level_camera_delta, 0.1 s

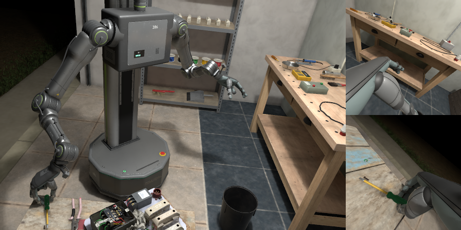R -459 997 846, 6 100 -5, -93 4 -36, 19, tips 18 37 149, 28 74 150, 8 74 149, -12 48 79, -26 46 71. L 483 729 1525, 40 61 -69, -82 -11 -57, 114, tips 18 13 147, 28 -124 148, 8 -124 149, -12 -47 79, -26 -46 71. Camera 1015, 5 51 86, 99 -10 0

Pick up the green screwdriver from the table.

R501502501500500499482t502522492i498490496m499490496r500500497l501500497 L500500500t500500500i500500500m500500500r500500500l500500500
